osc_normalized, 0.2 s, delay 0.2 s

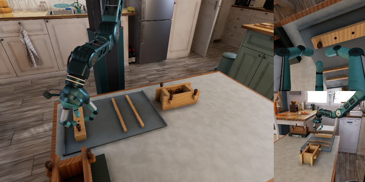R 442 -458 96, 3 -4 -100, -38 92 -4, 33, tips 0 -25 136, 22 12 137, -21 12 136. Base. Camera 899 -566 534, -62 53 -57, 64 77 2

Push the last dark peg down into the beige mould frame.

[-0.004, -0.002, -0.064, 0.009, 0.004, 0.001, 0.56, 0.000, 0.000, 0.000, 0.000, 0.000, 0.000, 0.000, 0.000, 0.000, 0.000, 0.000, 0.000]
